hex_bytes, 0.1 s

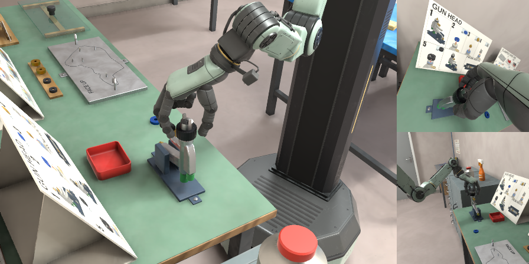R 4 575 786, 0 100 -1, -100 0 1, 48, tips 20 22 149, 31 89 150, 8 89 150, -13 48 80. Base. Camera 747, 3 60 80, 100 -5 0

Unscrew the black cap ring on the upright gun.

7FA7FC7F8808807A1293E800800800800800800800800800800800800800800800
